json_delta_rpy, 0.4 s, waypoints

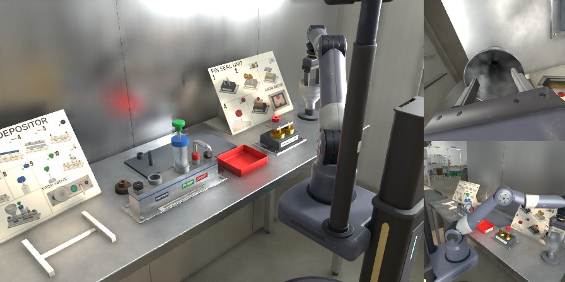R 473 -445 1062, -1 -1 -100, 1 100 -1, 74. Base. Camera -517 1038 1647, 67 -59 -45, -67 -74 -2

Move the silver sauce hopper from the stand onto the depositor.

{"arm": {"position": {"x": 0.2, "y": 0.3, "z": -5.8}, "rotation": {"roll": -0.1, "pitch": 0.0, "yaw": 0.0}, "grip": 0.85}}
